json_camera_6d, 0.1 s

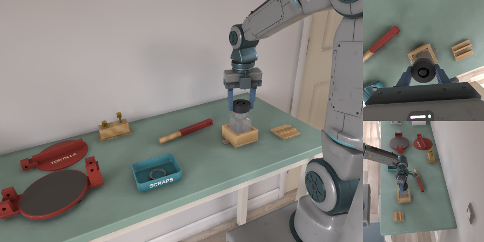R 198 -51 820, 8 86 50, 100 -7 -2, 57. Camera 494, -8 -87 -48
{"arm": {"position": [0.198, -0.051, 0.820], "rotation": [-0.017, -0.497, 0.868, 0.997, -0.074, -0.023], "gripper": 0.057}}

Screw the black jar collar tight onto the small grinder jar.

{"arm": {"position": [0.199, -0.044, 0.824], "rotation": [-0.016, -0.494, 0.869, 0.997, -0.078, -0.025], "gripper": 0.045}}
